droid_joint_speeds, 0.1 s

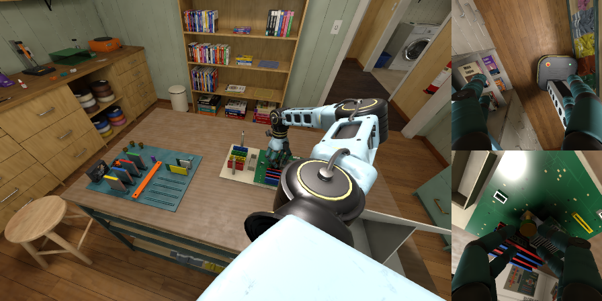R joints 86 103 -117 76 -81 73 -89, 210 -641 74, -19 11 -97, -50 -86 0, 30, tips 19 -23 131, 19 23 131, -19 23 131, -19 -23 131. L joints 98 104 -96 139 -90 93 -55, 300 357 231, 0 0 -100, 0 -100 0, 112, tips 19 66 131, 19 -66 131, -19 -66 131, -19 66 131. Torso joints 757. Base. Head -55 44. Camera 98 -68 661, 41 -59 -70, -82 -57 0

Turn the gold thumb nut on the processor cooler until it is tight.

[-0.18, 0.13, 0.16, 0.37, -0.54, -0.22, -1.70, 0.73, 0.000, 0.000, 0.000, 0.000, 0.000, 0.000, 0.000, 0.000, 0.000, 0.000, 0.000, 0.000, 0.00, 0.00, 0.00, 0.00, 0.00, 0.00, 0.00, 0.00, 0.000, 0.000, 0.000, 0.000, 0.000, 0.000, 0.000, 0.000, 0.000, 0.000, 0.000, 0.000, 0.000, 0.000, 0.000, 0.00, 0.00, 0.00]
